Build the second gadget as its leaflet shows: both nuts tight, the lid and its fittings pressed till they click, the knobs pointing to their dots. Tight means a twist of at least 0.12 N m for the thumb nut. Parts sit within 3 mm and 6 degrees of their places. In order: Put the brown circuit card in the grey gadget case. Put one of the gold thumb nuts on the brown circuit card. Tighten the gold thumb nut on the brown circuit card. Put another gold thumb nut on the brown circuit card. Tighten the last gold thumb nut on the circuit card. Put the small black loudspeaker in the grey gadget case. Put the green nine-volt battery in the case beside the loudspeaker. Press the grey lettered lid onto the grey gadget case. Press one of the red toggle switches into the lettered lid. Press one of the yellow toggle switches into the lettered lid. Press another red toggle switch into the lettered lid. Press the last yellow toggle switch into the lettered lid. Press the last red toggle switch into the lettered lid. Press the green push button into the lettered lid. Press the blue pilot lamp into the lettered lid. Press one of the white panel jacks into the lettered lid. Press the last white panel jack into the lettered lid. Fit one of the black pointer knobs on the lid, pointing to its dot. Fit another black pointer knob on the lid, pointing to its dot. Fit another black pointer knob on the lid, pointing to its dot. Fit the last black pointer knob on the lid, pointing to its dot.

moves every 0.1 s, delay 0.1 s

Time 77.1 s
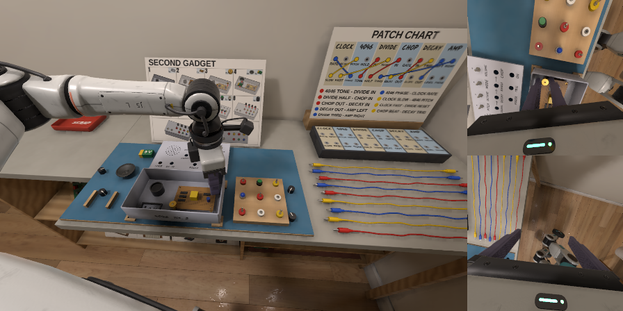C544 R609553253500600500503500400128e630519190 L486605322500600500526500404022e412533313

L500500500500496500500
L500500500500478500500
L500500500500459500500e500498500
L500500500500450500500
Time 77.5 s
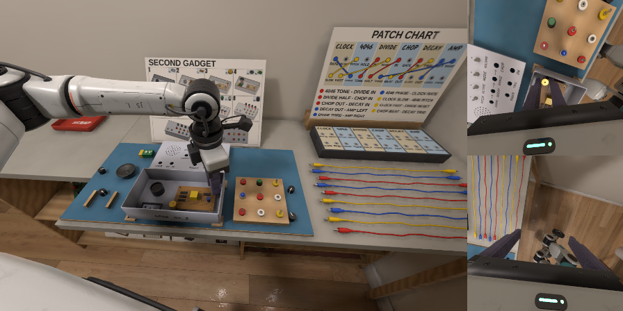C544 R609553253500600500503500400128e630519190 L486606322500600500556500417022e412533313

L500500500500449500500
L500500500500449500500e501498500
L500500500500449500500
L501500500500449500500
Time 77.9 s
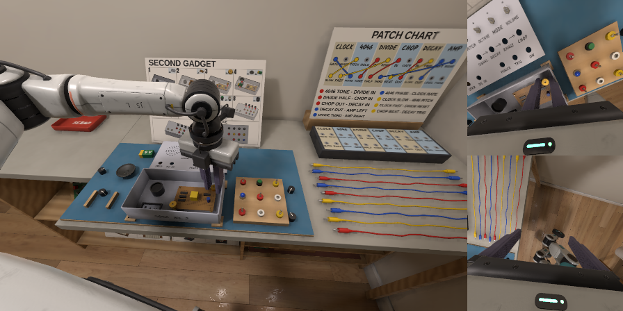C544 R609553253500600500503500400128e630519190 L486605322500600500598500480022e412532313

L500500500500449500500
L500500500500449500500e500497500
L500500500500448500500
L500500500500448500500
